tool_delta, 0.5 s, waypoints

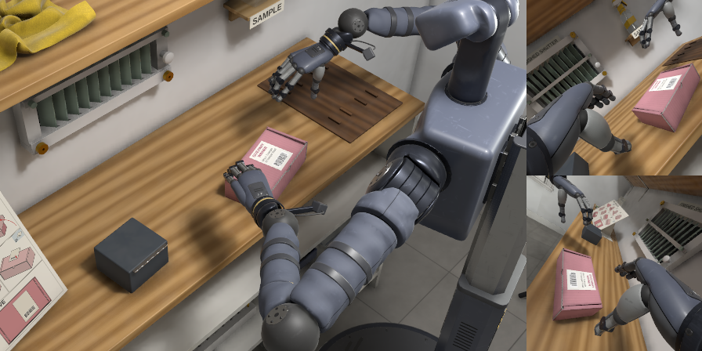R 138 1228 1519, -28 94 -19, -79 -34 -51, 96, tips 15 -12 123, 21 106 124, 4 106 126, -12 106 122, -29 104 102. L 25 1264 1218, -22 82 53, 31 58 -76, 81, tips 15 1 124, 21 -94 125, 3 -95 125, -13 -95 121, -27 -95 107. Base. Camera 2268, 3 70 71, 100 -5 0

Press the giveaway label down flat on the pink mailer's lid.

done
